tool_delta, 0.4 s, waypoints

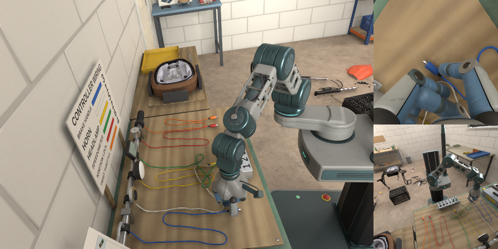R 53 756 535, 0 100 0, -100 0 -5, 0, tips 0 18 133, 20 0 158, 0 -20 97, -20 0 158. Base. Camera 790, -7 60 80, 99 12 0

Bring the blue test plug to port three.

R500496513500500500500t500507494i500500500m500496501 B500500500
